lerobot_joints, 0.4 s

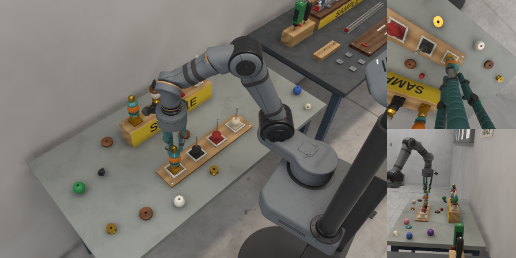R joints 8 -40 19 107 -16 62 134, 499 159 1000, 0 1 -100, -87 49 0, 33. Torso joints 768. Base. Camera -16 763 2027, 38 -53 -76, -82 -58 0
{"j1.pos": 7.9, "j2.pos": -40.2, "j3.pos": 19.0, "j4.pos": 107.5, "j5.pos": -16.5, "j6.pos": 62.5, "j7.pos": 134.3, "grip.pos": 26, "t1.pos": 768.0, "forward.pos": 0.0, "left.pos": 0.0, "turn_left.pos": 0.0}

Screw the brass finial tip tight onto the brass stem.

{"j1.pos": 11.2, "j2.pos": -44.7, "j3.pos": 20.3, "j4.pos": 105.3, "j5.pos": -16.9, "j6.pos": 63.8, "j7.pos": 85.1, "grip.pos": 26, "t1.pos": 768.0, "forward.pos": 0.0, "left.pos": -0.1, "turn_left.pos": 0.0}
